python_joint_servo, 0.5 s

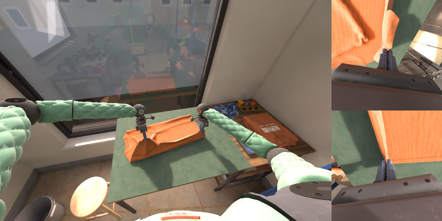R joints 24 46 -36 92 -124 103 -71, 669 -437 74, -28 -4 -96, 95 13 -28, 4. L joints 80 28 -112 98 -76 71 -18, 632 29 164, -44 -6 -90, -89 -12 44, 3. Torso joints 916. Base. Head -12 43. Camera 147 -20 879, 71 -15 -69, -20 -98 0
right.servo_j([0.422, 0.809, -0.633, 1.611, -2.172, 1.802, -1.241])
right.gripper.move(0.004)
left.servo_j([1.404, 0.494, -1.946, 1.709, -1.327, 1.248, -0.316])
left.gripper.move(0.003)
torso.move(0.916)
base.move(0.000, 0.000, 0.000)
head.move(-0.203, 0.751)

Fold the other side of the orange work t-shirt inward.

right.servo_j([0.551, 0.783, -0.763, 1.484, -2.109, 1.832, -1.251])
right.gripper.move(0.001)
left.servo_j([1.351, 0.427, -1.905, 1.429, -1.189, 1.373, -0.537])
left.gripper.move(0.000)
head.move(-0.205, 0.751)
